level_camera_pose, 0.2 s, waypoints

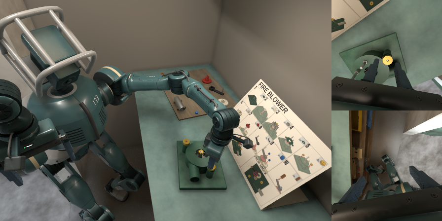R -290 430 273, 0 100 0, -81 0 -59, 110. L 176 616 418, -1 100 0, -53 0 -85, 39. Base. Camera 733, 0 67 75, 100 -1 0
R427608318500600500419500441110 L544654355499600500447500415039 B500500500

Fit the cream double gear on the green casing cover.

L546650360499600500455500411039
